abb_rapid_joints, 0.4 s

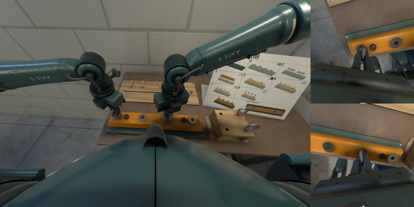R joints 117 21 -118 121 -77 62 71, 335 -53 973, 0 0 -100, 35 -94 0, 9. L joints 90 50 -92 128 -92 88 49, 347 166 972, 0 0 -100, -48 -88 0, 9. Torso joints 416. Base. Head 0 52. Camera 105 0 1337, 62 0 -79, 0 -100 0
T_ROB_R: MoveAbsJ [116.6,20.6,-118.4,121.3,-76.5,62.4,70.8], vmax, fine, tool0;
T_ROB_R: g_MoveTo 9.0;
T_ROB_L: MoveAbsJ [89.7,50.3,-92.1,128.0,-91.7,88.3,48.8], vmax, fine, tool0;
T_ROB_L: g_MoveTo 9.0;
Set_torso [416.5];
Set_base [0.0,0.0,0.0];
Set_head [0.1,52.0];

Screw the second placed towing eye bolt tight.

T_ROB_R: MoveAbsJ [120.9,18.2,-122.7,121.2,-72.8,57.7,122.1], vmax, fine, tool0;
T_ROB_R: g_MoveTo 0.0;
T_ROB_L: MoveAbsJ [89.5,50.3,-92.0,127.9,-91.7,88.4,-4.1], vmax, fine, tool0;
T_ROB_L: g_MoveTo 0.3;
Set_base [0.1,0.0,0.0];
Set_head [0.2,51.9];
